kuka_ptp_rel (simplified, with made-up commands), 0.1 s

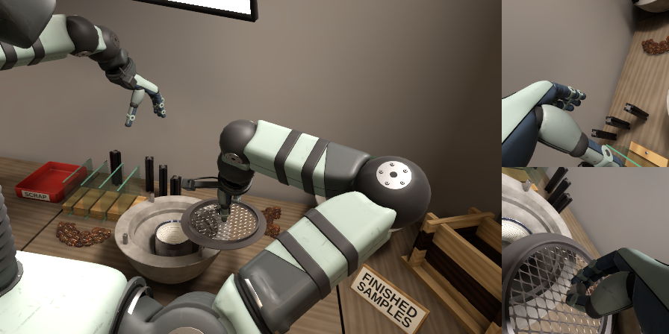R joints 141 50 65 129 69 1 -20, 451 -193 1030, 0 -1 -100, 99 14 0, 10, tips 13 25 105, 21 47 106, 6 48 105, -8 36 46. L joints 143 6 45 68 36 -39 -39, 601 35 1161, 1 1 -100, -87 50 0, 81, tips 13 10 103, 18 -89 104, 3 -89 105, -11 -90 102. Torso joints 687. Base. Camera -181 -263 1490, 88 4 -47, 10 -99 11

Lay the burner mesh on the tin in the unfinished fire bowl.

R: PTP_REL {A1 -1.30, A2 -5.59, A3 2.43, A4 -1.65, A5 1.56, A6 -0.40, A7 5.53}
R: GRIP(0.0)
L: PTP_REL {A1 0.06, A2 -0.17, A3 -0.05, A4 -0.34, A5 0.05, A6 -0.31, A7 -0.05}
SET_torso({t1 -1.5})
